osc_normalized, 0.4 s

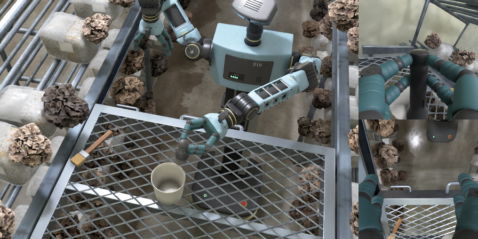R 255 -362 1535, 0 0 -100, 0 100 0, 112, tips 19 -66 131, 19 66 131, -19 66 131, -19 -66 131. L 704 -129 1601, 76 -65 -7, -60 -73 32, 17, tips 19 18 129, 19 -15 130, -19 -18 130, -19 19 130. Camera 1357 9 2560, -60 -15 -78, -24 97 0

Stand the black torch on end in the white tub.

[0.003, -0.001, -0.001, 0.000, 0.000, 0.000, -1.00, 0.000, 0.000, 0.000, 0.000, 0.000, 0.000, 0.000, 0.000, 0.000, 0.000, 0.000, 0.000, 0.075, -0.088, -0.052, 0.089, -0.470, 0.058, 0.96, 0.000, 0.000, 0.000, 0.000, -0.007, 0.006, 0.000, 0.007, -0.007, 0.000, 0.000, 0.000]
